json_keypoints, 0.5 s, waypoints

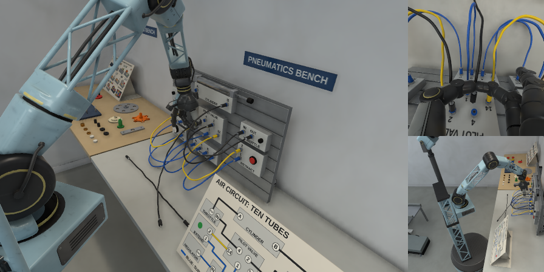R 779 -114 231, 11 -14 -98, 53 85 -7, 0, tips 0 -11 158, 30 94 177, 0 6 160, -30 95 176. Base. Camera -202 -471 769, 84 25 -49, 31 -95 5
{"arm": {"points": [766.3, -96.6, 349.6, 773.8, -122.2, 232.1, 784.3, -105.2, 230.8], "thumb": [0.0, -11.4, 157.8], "index": [30.3, 94.5, 176.6], "middle": [0.0, 6.5, 160.1], "ring": [-30.3, 94.7, 176.2]}, "base": [0.0, 0.0, 0.000]}

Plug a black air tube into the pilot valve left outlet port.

{"arm": {"points": [770.3, -98.0, 347.2, 778.3, -124.8, 230.1, 788.8, -107.8, 228.6], "thumb": [0.0, 5.1, 146.4], "index": [30.3, 94.4, 176.6], "middle": [0.0, -19.2, 140.3], "ring": [-30.3, 95.3, 175.9]}, "base": [0.1, 0.0, -0.001]}
